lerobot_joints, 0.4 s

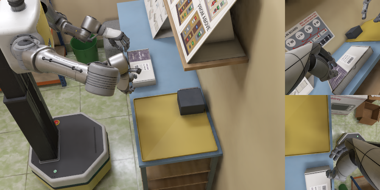R joints 90 64 -120 138 55 -42 -126, 498 -148 942, 46 62 -64, -46 -46 -76, 39, tips 14 23 134, 25 78 135, 7 79 135, -12 79 131. L joints 0 35 -44 137 -11 -61 39, 475 133 921, 37 -12 -92, -85 36 -39, 9, tips 16 -38 134, 25 -63 135, 7 -63 135, -11 -64 131. Torso joints 787. Base. Camera 455 -1254 2170, 5 64 -77, 99 -15 -6
{"right_j1.pos": 90.1, "right_j2.pos": 63.7, "right_j3.pos": -120.1, "right_j4.pos": 137.9, "right_j5.pos": 54.7, "right_j6.pos": -41.8, "right_j7.pos": -126.2, "right_grip.pos": 38, "right_thumb_x.pos": 14.1, "right_thumb_y.pos": 23.1, "right_thumb_z.pos": 133.8, "right_index_x.pos": 25.1, "right_index_y.pos": 78.4, "right_index_z.pos": 135.3, "right_middle_x.pos": 6.9, "right_middle_y.pos": 78.8, "right_middle_z.pos": 135.2, "right_ring_x.pos": -11.5, "right_ring_y.pos": 79.3, "right_ring_z.pos": 131.3, "left_j1.pos": 0.0, "left_j2.pos": 34.8, "left_j3.pos": -43.7, "left_j4.pos": 136.9, "left_j5.pos": -11.0, "left_j6.pos": -60.9, "left_j7.pos": 38.9, "left_grip.pos": 9, "left_thumb_x.pos": 16.4, "left_thumb_y.pos": -37.9, "left_thumb_z.pos": 134.3, "left_index_x.pos": 24.8, "left_index_y.pos": -63.3, "left_index_z.pos": 135.5, "left_middle_x.pos": 6.8, "left_middle_y.pos": -63.3, "left_middle_z.pos": 135.2, "left_ring_x.pos": -11.3, "left_ring_y.pos": -63.7, "left_ring_z.pos": 131.5, "t1.pos": 786.9, "forward.pos": 0.0, "left.pos": 0.0, "turn_left.pos": 0.0}

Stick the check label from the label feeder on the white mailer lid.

{"right_j1.pos": 90.1, "right_j2.pos": 63.8, "right_j3.pos": -120.1, "right_j4.pos": 137.9, "right_j5.pos": 54.6, "right_j6.pos": -41.8, "right_j7.pos": -126.2, "right_grip.pos": 38, "right_thumb_x.pos": 14.5, "right_thumb_y.pos": 23.1, "right_thumb_z.pos": 133.8, "right_index_x.pos": 25.1, "right_index_y.pos": 78.0, "right_index_z.pos": 135.3, "right_middle_x.pos": 6.8, "right_middle_y.pos": 78.2, "right_middle_z.pos": 135.1, "right_ring_x.pos": -11.5, "right_ring_y.pos": 78.6, "right_ring_z.pos": 131.2, "left_j1.pos": 6.1, "left_j2.pos": 52.4, "left_j3.pos": -38.0, "left_j4.pos": 138.4, "left_j5.pos": 14.8, "left_j6.pos": -52.2, "left_j7.pos": 34.5, "left_grip.pos": 20, "left_thumb_x.pos": 15.1, "left_thumb_y.pos": -31.0, "left_thumb_z.pos": 134.3, "left_index_x.pos": 24.8, "left_index_y.pos": -70.2, "left_index_z.pos": 135.4, "left_middle_x.pos": 6.9, "left_middle_y.pos": -70.3, "left_middle_z.pos": 135.3, "left_ring_x.pos": -11.3, "left_ring_y.pos": -71.0, "left_ring_z.pos": 131.5, "t1.pos": 787.1, "forward.pos": 0.0, "left.pos": -0.2, "turn_left.pos": 0.0}
